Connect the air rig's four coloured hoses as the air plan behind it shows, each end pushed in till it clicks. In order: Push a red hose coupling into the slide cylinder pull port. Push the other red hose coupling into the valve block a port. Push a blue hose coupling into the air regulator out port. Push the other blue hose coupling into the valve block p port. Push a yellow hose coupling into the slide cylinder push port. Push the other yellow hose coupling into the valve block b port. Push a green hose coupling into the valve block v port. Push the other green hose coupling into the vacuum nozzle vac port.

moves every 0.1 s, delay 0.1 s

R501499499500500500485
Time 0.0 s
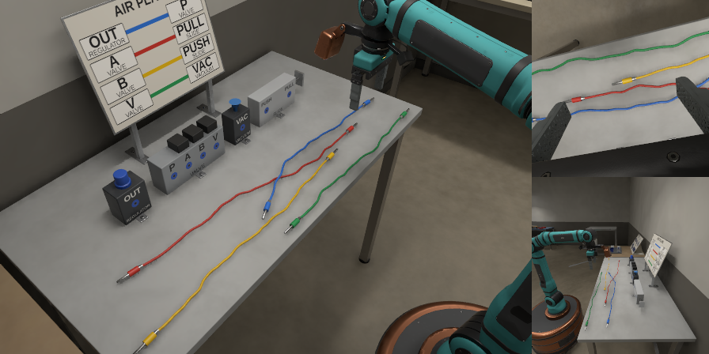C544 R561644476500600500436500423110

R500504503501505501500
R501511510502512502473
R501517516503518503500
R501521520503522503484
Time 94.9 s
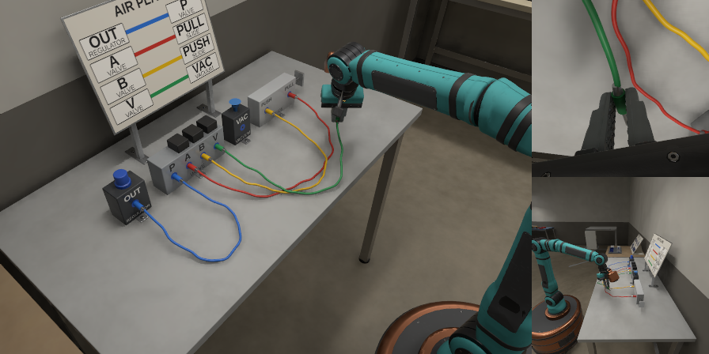C544 R549684508501595531400501500013

R445499485500475501500
R445499486500475501500
R444499486500475501500
R444499486500475501500
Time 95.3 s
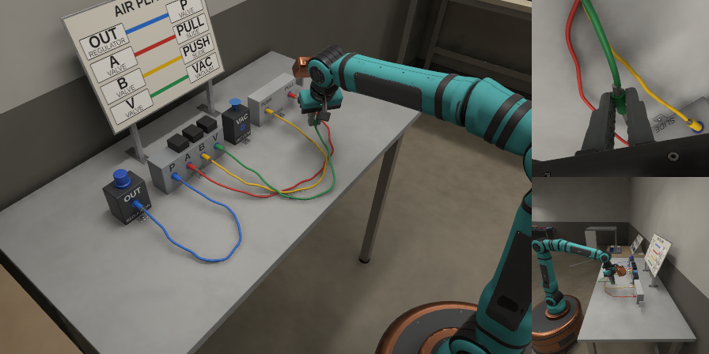C544 R532684504492595530404501473013

R444499486500475501500
R444501487499475501500
R445503488499475501500
R446509491499474501500
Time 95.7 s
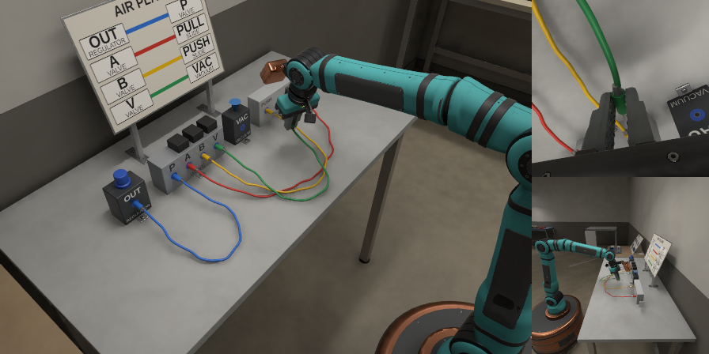C544 R514684500484595527415501448013

R448515494500475501500
R455520498500480501500
R465522501500487501500
R478517502500493501500
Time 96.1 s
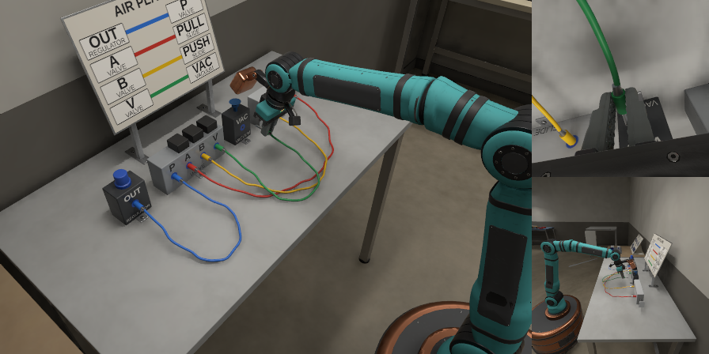C544 R497688498478595521432500427013

hold
hold
hold
R500499499
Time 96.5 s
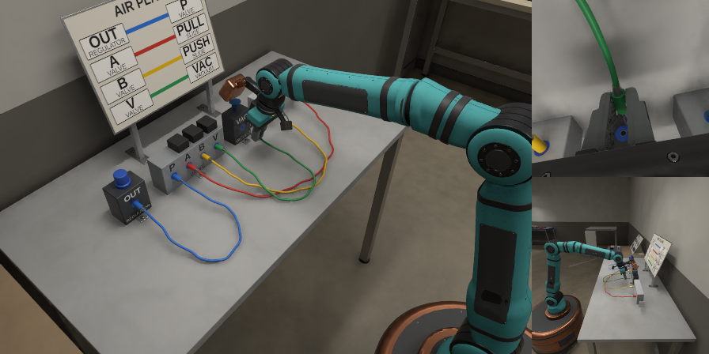C544 R492693498476595520436500423013

hold
R500499500
R501499503
R502499507500499499500
R502499508
R501499508
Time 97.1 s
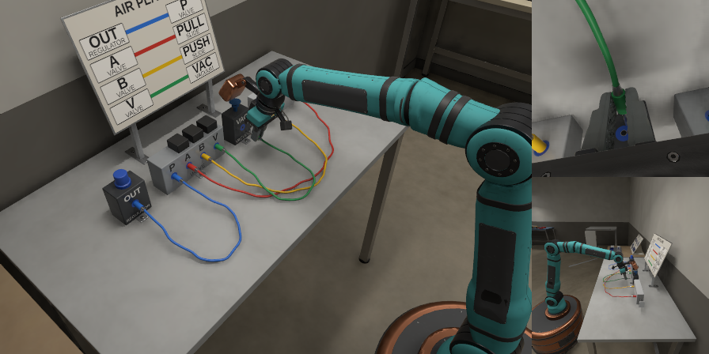C544 R492693499476595520437500422013

R498499507
R495499507
R493499507
R492499507
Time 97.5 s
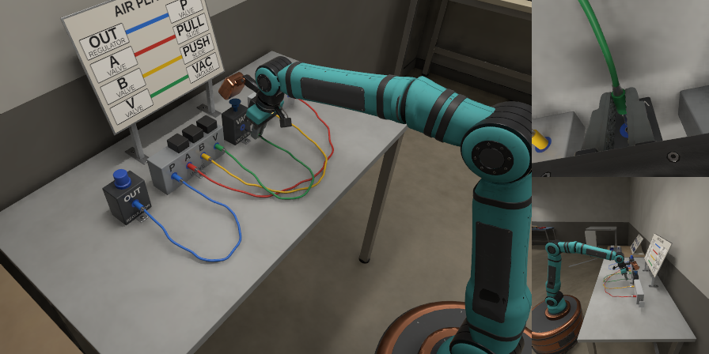C544 R491693502477595519437500422013

R491498507
R491498508
R490498508
R490499508
